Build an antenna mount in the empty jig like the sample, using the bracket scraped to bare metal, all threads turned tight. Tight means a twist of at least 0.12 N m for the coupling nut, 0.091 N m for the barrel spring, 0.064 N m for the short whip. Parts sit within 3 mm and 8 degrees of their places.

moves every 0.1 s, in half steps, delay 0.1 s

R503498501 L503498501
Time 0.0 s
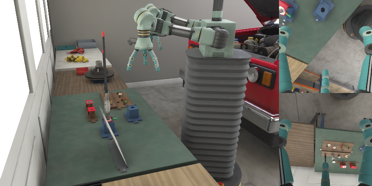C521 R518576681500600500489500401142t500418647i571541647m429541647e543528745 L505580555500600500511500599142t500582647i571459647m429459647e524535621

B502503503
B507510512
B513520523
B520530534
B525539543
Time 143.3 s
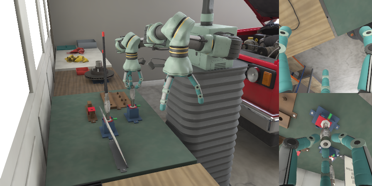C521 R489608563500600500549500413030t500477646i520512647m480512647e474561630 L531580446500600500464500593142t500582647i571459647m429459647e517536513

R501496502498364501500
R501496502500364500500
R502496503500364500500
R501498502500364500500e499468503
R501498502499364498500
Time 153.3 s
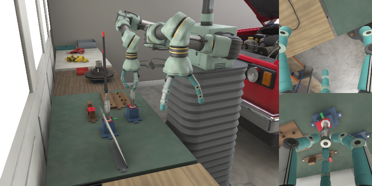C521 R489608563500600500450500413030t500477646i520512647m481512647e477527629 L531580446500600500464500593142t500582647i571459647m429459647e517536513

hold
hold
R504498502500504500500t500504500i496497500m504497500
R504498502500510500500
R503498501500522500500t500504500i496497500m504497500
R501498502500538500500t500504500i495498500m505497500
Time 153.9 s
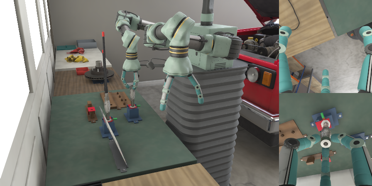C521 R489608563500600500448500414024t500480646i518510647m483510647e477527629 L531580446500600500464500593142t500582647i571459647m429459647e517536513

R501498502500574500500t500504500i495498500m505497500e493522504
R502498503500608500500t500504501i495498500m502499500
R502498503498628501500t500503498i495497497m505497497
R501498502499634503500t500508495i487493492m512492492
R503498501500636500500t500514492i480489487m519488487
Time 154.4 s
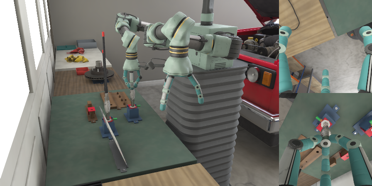C521 R489608563500600500404500472017t500483647i515508647m486508647e476532630 L531580446500600500464500593142t500582647i571459647m429459647e517536513

R503498501500636500500t500515492i479489487m519488487
R503496501500636500500
R503496501500636500500m518490489
R503496501500638500500
R502496503500638500500m518491489
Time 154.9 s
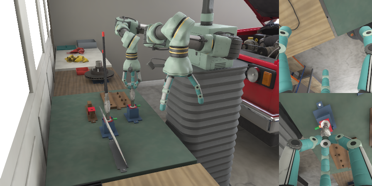C521 R489609563500600500430500572015t500484645i514508646m487507646e475537631 L531580446500600500464500593142t500582647i571459647m429459647e517536513

R502496503500636500500
R502496503500636500500
R503496501501636502500
R503496501501636502500e496540498
R503496501500636500500
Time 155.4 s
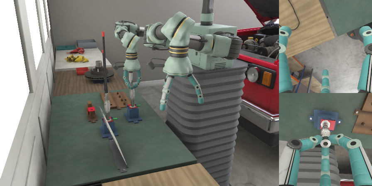C521 R489609563500600500521500598015t500484645i514508646m487507646e474542631 L531580446500600500464500593142t500582647i571459647m429459647e517536513

R501496502500636500500
R501496502500636500500
R504496502500636500500
R504496502500636500500
R504496502500636500500
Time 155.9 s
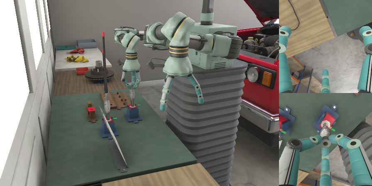C521 R489609563500600500599500516015t500484645i514508646m487507646e473553632 L531580446500600500464500593142t500582647i571459647m429459647e517536513

R503496501500636500500
R503496501500636500500
R503496501500636500500i480488487
R501496502500636500500
R501496502500636500500
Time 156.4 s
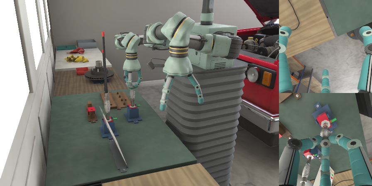C521 R489609563500600500568500427015t500484645i514508646m487507646e474560631 L531580446500600500464500593142t500582647i571459647m429459647e517536513

R501496502500636500500
R504496502500636500500
R504496502500628500500e509546485
R503496501500588500500
R503496501500542500500
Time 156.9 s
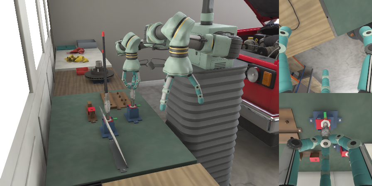C521 R489609563500600500459500409015t500484645i514507646m488507646e476572628 L531580446500600500464500593142t500582647i571459647m429459647e517536513

R501496502
hold
Rm517491490
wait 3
R502494503
hold
hold
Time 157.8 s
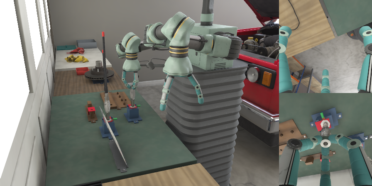C521 R489609563500600500451500413015t500484645i514507646m488507646e476572628 L531580446500600500464500593142t500582647i571459647m429459647e517536513

hold
R503494501500496500500t500507497i489494494m509496496
R503496501500490500500t500501500i499500500m501500500
R503496501500478500500t500498500i501501500m499501500
R503496501500462500500t500497500i502501500m498501500
R501496502500428500500t500496499i503501499m497502499
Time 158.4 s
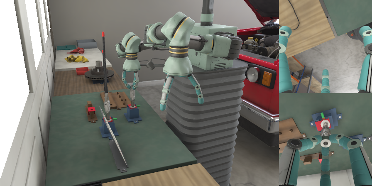C521 R489609563500600500459500409019t500482646i516509647m486508647e476571629 L531580446500600500464500593142t500582647i571459647m429459647e517536513

R502496503500394500500
R502498503500372500500t500499500
R503498501500366500500t500499500i502501500m497502500
R503498501500364500500t500499501i502502501m497502501
R503496501500364500500
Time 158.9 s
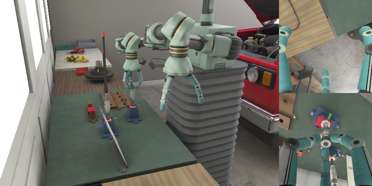C521 R489608563500600500545500411026t500479646i519510646m482510646e474561630 L531580446500600500464500593142t500582647i571459647m429459647e517536513

R503496501500364500500t500499501i501501500e497464502
R503496501500364500500
R501498502500364500500t500499500
R501496502500364500500
R502498503500364500500
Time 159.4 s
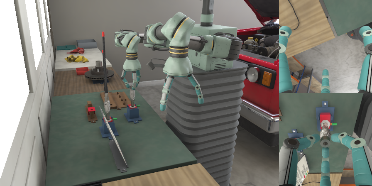C521 R489608563500600501600500499029t500477646i520511646m481511647e473552631 L531580446500600500464500593142t500582647i571459647m429459647e517536513

R504498502499364498500
R501498502499364498500
R501498502498364501500
R501498502498364501500
R504496502500364500500
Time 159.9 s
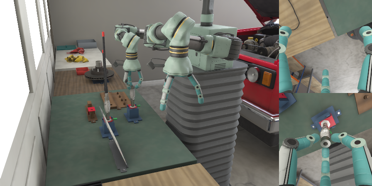C521 R489608563500600500547500588029t500477646i520511646m481511647e474543631 L531580446500600500464500593142t500582647i571459647m429459647e517536513

R503496501500364500500
R503496501500364500500
R501498502500364500500
R502498503500364500500
R501498502499364498500
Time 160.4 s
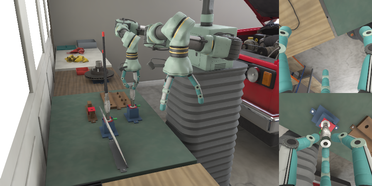C521 R489608563500600500444500583029t500477646i520511646m481511647e475536630 L531580446500600500464500593142t500582647i571459647m429459647e517536513

R503496501499364498500
R503498501500364500500
R501498502500364500500
R504498502500364500500
R501498502500364500500
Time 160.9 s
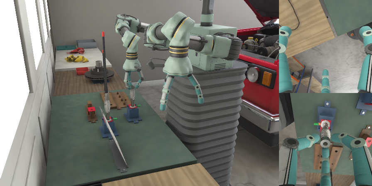C521 R489608563500600500400500499029t500477646i520511646m481511647e476531630 L531580446500600500464500593142t500582647i571459647m429459647e517536513

R504496502500364500500
R501498502500372500500
R501496502500412500500
R501498502
hold
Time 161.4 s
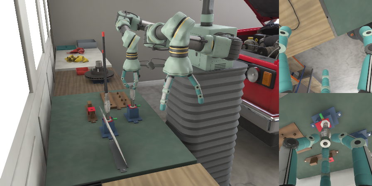C521 R489608563500600500446500416029t500477646i520511646m481511647e477527629 L531580446500600500464500593142t500582647i571459647m429459647e517536513

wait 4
R504500502
hold
hold
hold
R501498502500502500500t500504500i497498500m503498500
R501498502500508500500i496498500m504498500
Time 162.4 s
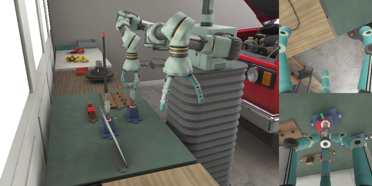C521 R489609563500600500450500413029t500477646i520511646m481511647e477527628 L531580446500600500464500593142t500582647i571459647m429459647e517536513

R501498502500522500500t500504500i496498500m504498500
R503496501500540500500t500504500i496498500m504497500
R503496501500574500500t500504500i496498500m504497500
R501498502498604501500t500504500i496498500m504497500e492524505
R502498503498624501500t500501500i499500500m502499499
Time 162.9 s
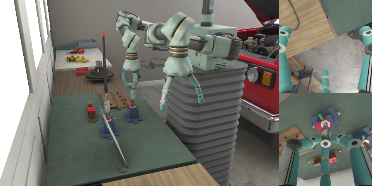C521 R489608563500600500424500435019t500483647i515508647m485509647e477529629 L531580446500600500464500593142t500582647i571459647m429459647e517536513

R502498503500632500500t500506497i491496496m509494495
R504500502500634500500t500513493i484491490m516490489
R503498501500634500500t500516491i480489487m519487487
R503498501500634500500m518487488
R501496502500634500500
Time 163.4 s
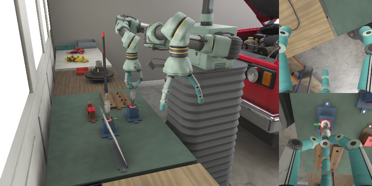C521 R489609563500600500406500533015t500484646i513508646m488509646e475535630 L531580446500600500464500593142t500582647i571459647m429459647e517536513

R501496502500634500500m517487489
R501496502501632502500
R503496501500632500500
R503496501500632500500e495536503
R504496502500634500500
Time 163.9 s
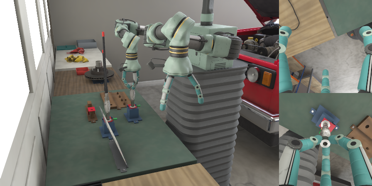C521 R489609563500600500484500599015t500484646i513508646m488508646e474541631 L531580446500600500464500593142t500582647i571459647m429459647e517536513

R504496502501634502500m516486488
R504496502501634502500
R503496501500634500500
R501496502500634500500i483488489
R501496502500632500500
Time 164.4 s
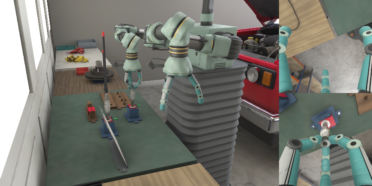C521 R489609563500600500579500562015t500484646i513508646m488508646e473549631 L531580446500600500464500593142t500582647i571459647m429459647e517536513

R503496501501632502500
R503496501500632500500e501544494
R503496501500634500500
R502496503500634500500m515486489
R502498503500634500500
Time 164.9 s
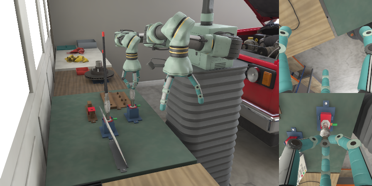C521 R489609563500600500596500471015t500483646i513507646m488508646e474556631 L531580446500600500464500593142t500582647i571459647m429459647e517536513

R504496502500632500500
R503496501500632500500
R503498501500632500500
R501498502500634500500
R503496501500628500500
